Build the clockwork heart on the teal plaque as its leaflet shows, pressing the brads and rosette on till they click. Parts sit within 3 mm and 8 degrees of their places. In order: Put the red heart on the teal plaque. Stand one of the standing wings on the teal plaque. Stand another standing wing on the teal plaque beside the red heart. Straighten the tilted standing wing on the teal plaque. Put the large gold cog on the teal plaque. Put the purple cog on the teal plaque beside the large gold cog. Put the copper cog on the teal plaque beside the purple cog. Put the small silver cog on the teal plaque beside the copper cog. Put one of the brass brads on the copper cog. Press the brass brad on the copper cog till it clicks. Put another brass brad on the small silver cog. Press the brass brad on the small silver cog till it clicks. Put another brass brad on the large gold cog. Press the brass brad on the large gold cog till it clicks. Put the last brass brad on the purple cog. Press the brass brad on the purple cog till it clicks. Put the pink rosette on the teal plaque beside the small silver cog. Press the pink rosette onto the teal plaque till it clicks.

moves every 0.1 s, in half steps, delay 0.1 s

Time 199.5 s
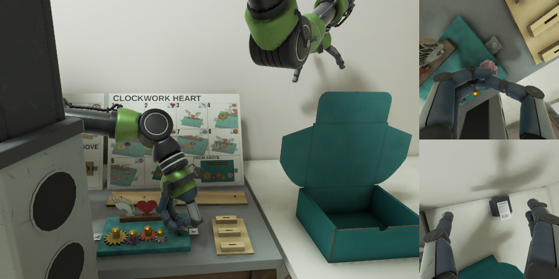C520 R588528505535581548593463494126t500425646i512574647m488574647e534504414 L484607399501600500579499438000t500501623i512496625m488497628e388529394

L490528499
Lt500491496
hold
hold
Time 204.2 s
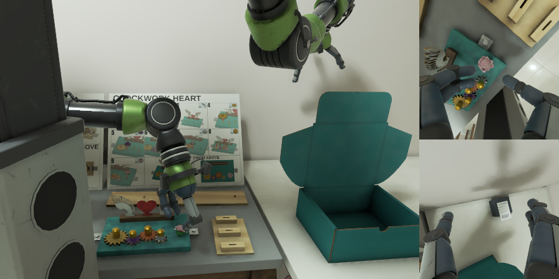C520 R588528505535581548593463494126t500425646i512574647m488574647e534504414 L485601397500600508552507415043t500530630i512471631m488471631e391529395

L510496484511580499500
L510498484509580498500
L512498485507580498500
L509498490502580500500
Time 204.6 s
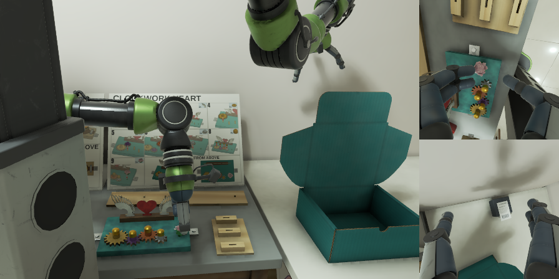C520 R588528505535581548593463494126t500425646i512574647m488574647e534504414 L487601394506599514505513401043t500531630i512470631m488470631e398529395

L503498497497580503500
L493498513489576510500
L483498525486568515500
L480510530483554516500
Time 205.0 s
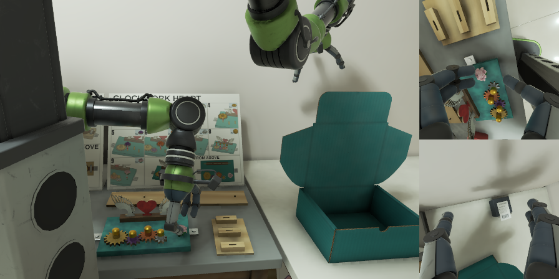C520 R588528505535581548593463494126t500425646i512574647m488574647e534504414 L487601395508599508468511406043t500531630i512470631m488470631e403528396

L479520526485538517500
L485520517
hold
hold
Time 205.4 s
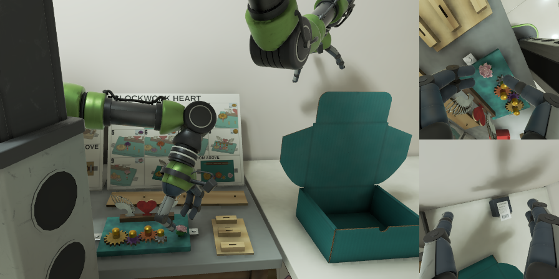C520 R588528506535581548593463494126t500425646i512574647m488574647e534504414 L485603399501600500449500414043t500531630i512470631m488470631e410527398

hold
hold
L499516498
L497534497
L497544497500502500500
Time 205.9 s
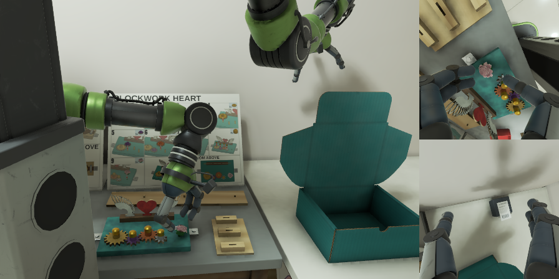C520 R588528505535581548593463494126t500425646i512574647m488574647e534504413 L484604399500600500448500414043t500531630i512470631m488470631e411526398

L497540497
L497528497
L493514494
L494506492
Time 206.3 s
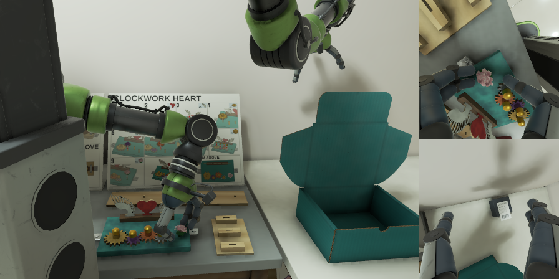C520 R588528506535581548593463494126t500425646i512574647m488574647e534504414 L484610398500600500447500415043t500531630i512470631m488470631e413526399

L492500490
L492500490
hold
L495500495
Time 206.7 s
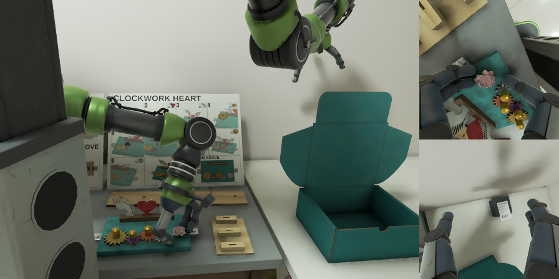C520 R588528505535581548593463494126t500425646i512574647m488574647e534504414 L484611397500600500448500415043t500531630i512470631m488470631e412526398

hold
L497498497
hold
hold
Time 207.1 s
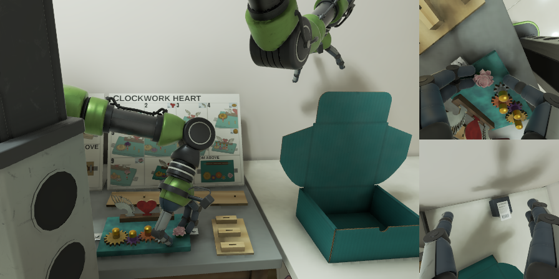C520 R588528506535581548593463494126t500425646i512574647m488574647e534504414 L483611397500600500448500415044t500531630i512470631m488470631e412526398

hold
hold
L501490502502498500500
L502480507
L504468507
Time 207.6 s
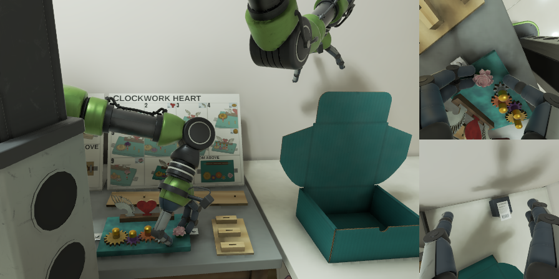C520 R588528505535581548593463494126t500425646i512574647m488574647e534504414 L483611397500600500448500415044t500531630i512470631m488470631e412526398

L502462507
L501468502
L500480502
hold
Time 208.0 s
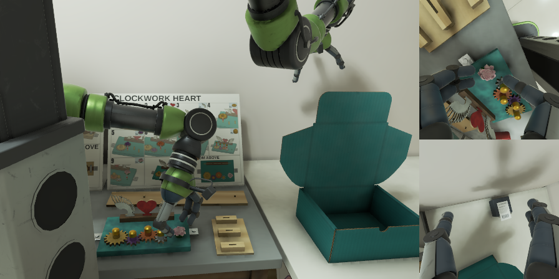C520 R588528505535581548593463494126t500425646i512574647m488574647e534504413 L484606398500600501448500414044t500531630i512470631m488470631e411526398

hold
hold
Lt500496500i500504500m500504500
Lt500495500i500505500m500505500
L500500500t500495500i500505500m500505500
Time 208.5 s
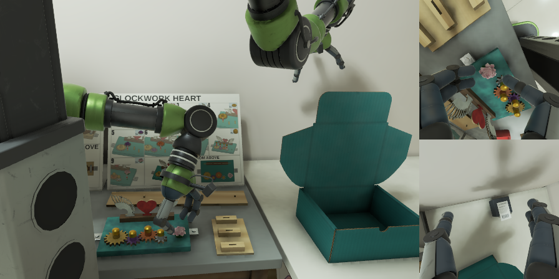C520 R588528505535581548593463494126t500425646i512574647m488574647e534504413 L484605398500600501448500414041t500529630i512472631m488471631e411526398

Lt500495500i500505500m500505500
L500500502t500495500i500505500m500505500
Lt500495500i500505500m500505500
Lt500495500i500505500m500505500
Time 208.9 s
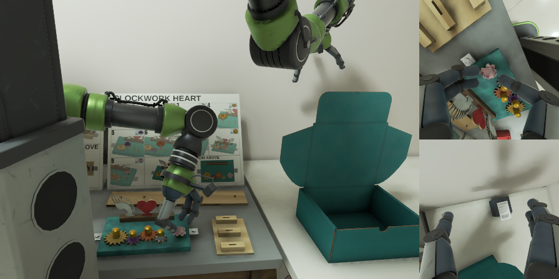C520 R588528505535581548593463494126t500425646i512574647m488574647e534504414 L484605398500600501448500414029t500523630i512478631m488477631e411526398

L500500502498500500500t500495500i500505500m500505500
Lt500495500i500505500m500505500
Lt500495500i500505500m500505500
Lt500495500i500505500m500505500
